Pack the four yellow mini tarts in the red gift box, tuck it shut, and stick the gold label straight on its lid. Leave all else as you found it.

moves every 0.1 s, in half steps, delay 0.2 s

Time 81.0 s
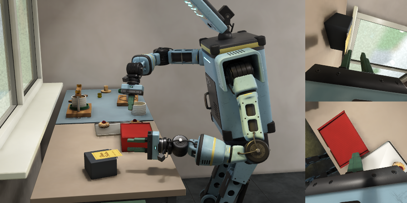C515 R474639724490591459403500523000e516581814 L477649625400500504500400500028e608649613

L464522497
L466508495
L474504497
L486502498
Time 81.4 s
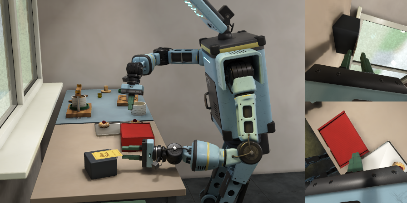C515 R474638724490591459403500523000e516581814 L470657624400500504500400500028e600653619

L496500500
hold
L500500500500500500472
L500500500
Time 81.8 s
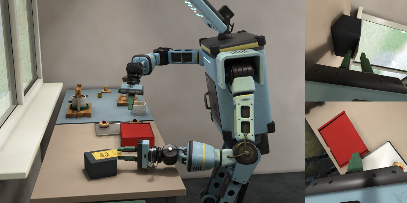C515 R474638724490591459403500523000e516581814 L467657624400500504500400500028e598653619

hold
hold
hold
hold
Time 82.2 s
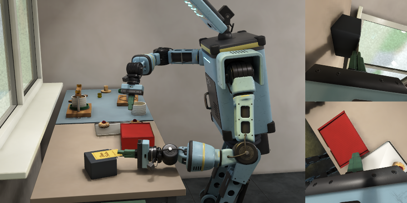C515 R474638724490591459403500523000e516581814 L467657624400500504500400500000e598653619

L508486500
L516468502
R502500500 L522454507
L522448513
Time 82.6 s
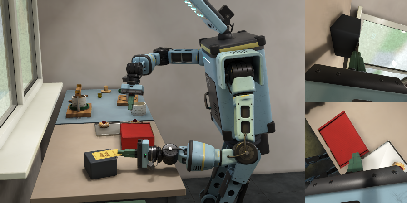C515 R474638724490591459403500523000e516581814 L467656624400500504500400500000e599652618

L523456535500504500500
L527474563500506500500
L528490585500508500500
L530496597500510502500
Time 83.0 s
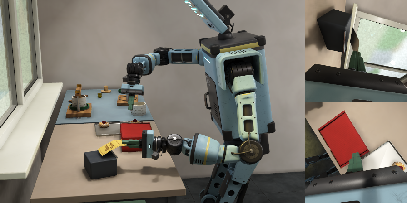C515 R474638724490591459403500523000e516581814 L473645630400500505500400500000e603649612

L532500603500512502500
L530502605500512500500
L530502603500512500500
L530502601500512500500
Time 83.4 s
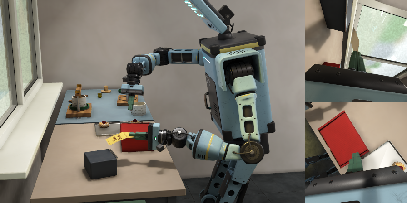C515 R474639724490591459403500523000e516581814 L480645651401500513500400500000e606653620

L530502603500512500500
L530502603500512500500
L532502603500512500500
L532502601500512500500
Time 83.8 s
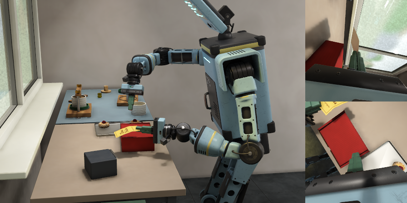C515 R474638724490591459403500523000e516581814 L486645673402500521500400500000e609656630

L528502595500510500500
L524506583500510500500
L517514556500508500500
L509520530
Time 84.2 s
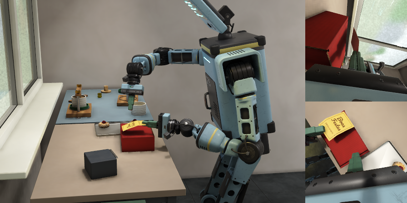C515 R474638724490591459403500523000e516581814 L492646694404500529500400500000e611658642

L504514512
hold
hold
hold
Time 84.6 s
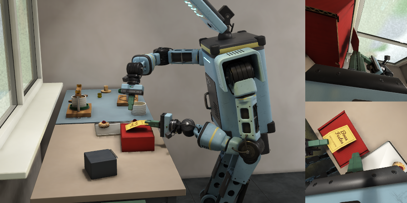C515 R474638724490591459403500523000e516581814 L494649701405500531500400500000e612658646

R498508484 L498506498
R499516464 L498512498500502500500
R499528440 L496514496
R498536422 L496512496
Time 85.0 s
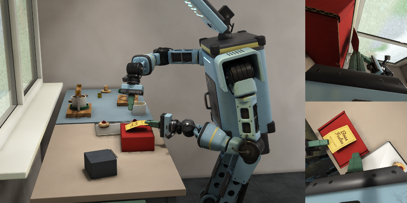C515 R474640722490591459403500523000e515582811 L494650700405500531500400500000e613658646

R498544412500502500500 L498508498
R500548416e482520422
R499548438
R501548462
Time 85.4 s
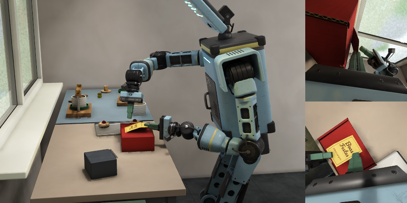C515 R473648705490591459403500523000e510587795 L494652700405500532500400500000e613658646

R502540484
R502526496
R498514502
hold
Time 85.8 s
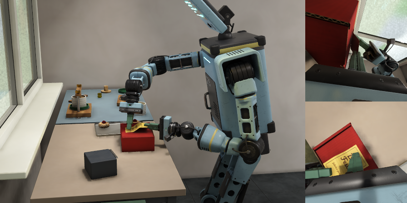C515 R474656697490591459403500523000e510591789 L494652700405500532500400500000e613658646

hold
L500496502500502502513
hold
hold
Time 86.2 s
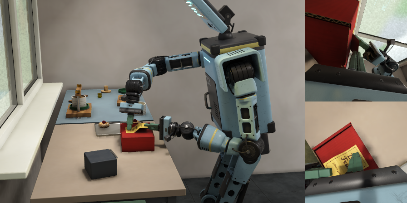C515 R474656697490591459403500523000e510591789 L494652700405501531499400500000e613658646

hold
hold
Le492500486
Le485500474
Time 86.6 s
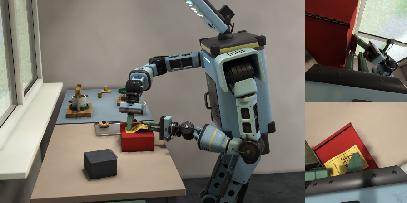C515 R474656697490591459403500523000e510591789 L494652700405500532500400500013e613658646

Le481500468
L500500498e483500470
L512498496e501498476
L526492495e515494476
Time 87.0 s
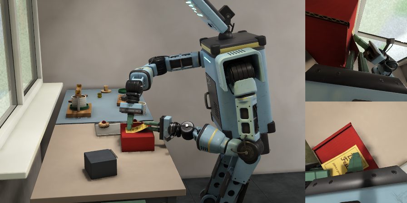C515 R474656697490591459403500523000e510591789 L494652700405500532500400500013e610658641

L538490489e523488465
L547486479e531484457
L551482461e549478457
R498510502 L551478447e561472457
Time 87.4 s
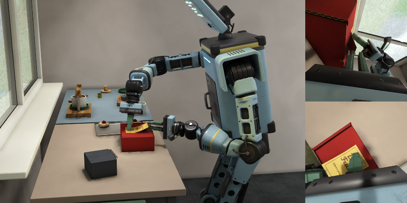C515 R474656697490590459403500523000e510591789 L499650699405500532500400500013e612656635

R498498502 L547476441e561466455
R504488502 L543480447e555466461
R518484502 L533484461
R534490505 L523488475
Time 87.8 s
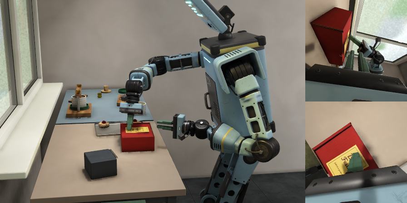C515 R474656698490591459403500524000e509590790 L512645687405500532500400500013e626648622

R542500507 L510494488
R540510505
R526520503 L498502500
R510518500
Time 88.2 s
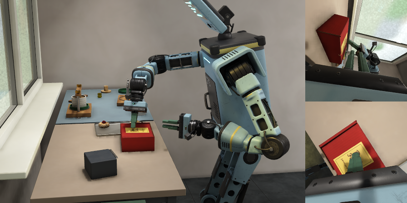C515 R480654698490591459403500524000e510589793 L516643682405500533500400500013e630646620

R502500500
R506486500
R520484502
R534494505
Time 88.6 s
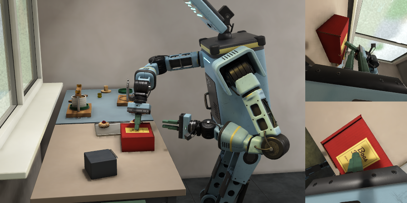C515 R483656699490591459403500524000e510590794 L516643682405500532500400500013e630646620

R542504505
R540510503
R524518503e504504504
R508522502e502506500
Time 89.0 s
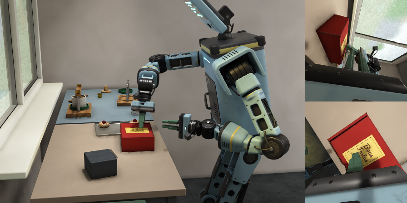C515 R490655699490591459403500524000e511590796 L516643682405500532500400500013e630646620

R502514500e502504500
hold
R500510500500500498500
hold
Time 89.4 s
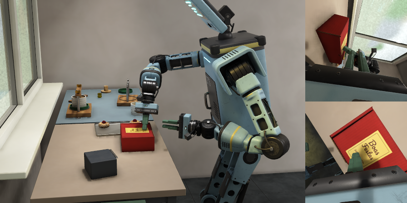C515 R493657700489591459403499524000e511590797 L516643682405500532500400500013e630646621

hold
R500494500 L500494500500500500527
R500478502502500500540 L500486500
R496456510500500500540 L500482500
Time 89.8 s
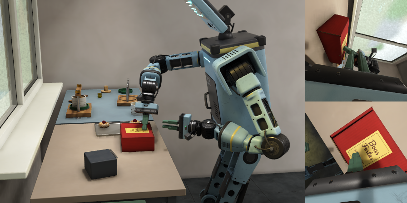C515 R493657700490590458403500524000e511590797 L516643682405500532500400500013e630646621

R493444526500500500540 L500482500
R489444548500500500535 L500482500
R482448566 L500486500
R478450578 L500492500
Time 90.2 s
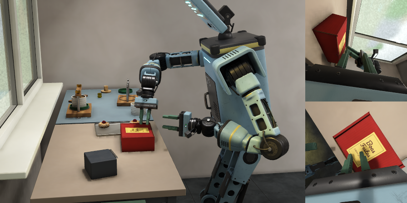C515 R492649702490591459403500524029e511586800 L516640682405500532500400500040e628645618

R478450580e526468567
R482452576e529468561
R482456568
R487466550
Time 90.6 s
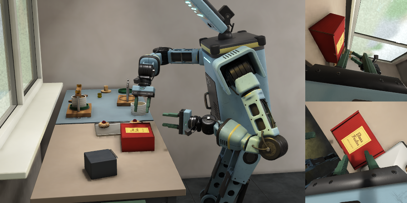C515 R487636720490590459403500524050e518578818 L516638682405500532500400500040e627645616

R491480534
R496492516
L500500500
R500500500
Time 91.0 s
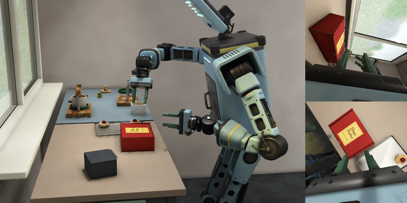C515 R485630730490591459403500524050e521576823 L516638682405500532500400500040e627645616

R500500500
hold
hold
hold
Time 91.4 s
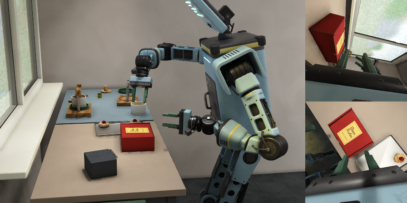C515 R485630730490591459403500524050e521576824 L516638682405500532500400500040e627645616

hold
hold
hold
hold
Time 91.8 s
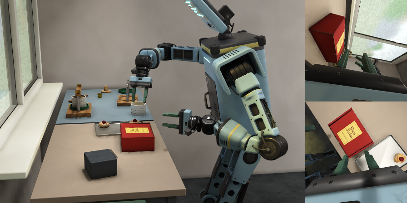C515 R485630730490591459403500524050e521576824 L516638682405500532500400500040e627645616

done
